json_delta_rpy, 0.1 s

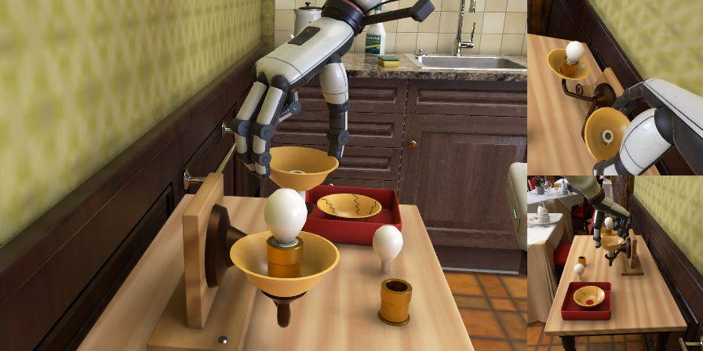R 520 409 187, 1 0 -100, 67 74 0, 104, tips 21 3 177, 34 130 178, 9 128 178, -14 61 79, -31 59 72. Camera 332 1119 413, 30 -90 -33, -95 -32 1

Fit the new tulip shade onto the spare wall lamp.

{"arm": {"position": {"x": -0.3, "y": -0.1, "z": -2.1}, "grip": 0.66}}
